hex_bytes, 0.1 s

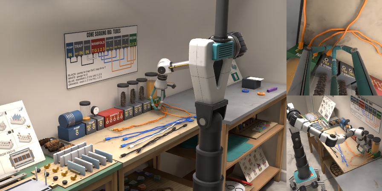R 85 752 2422, -15 98 12, -63 0 -78, 1, tips 0 -14 199, 3 1 199, -4 1 199. Base. Camera 1634, 0 26 96, 100 0 0

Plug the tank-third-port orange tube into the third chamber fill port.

7F880B807800800800D9C80080D7F97F37F97F3800800800800800800
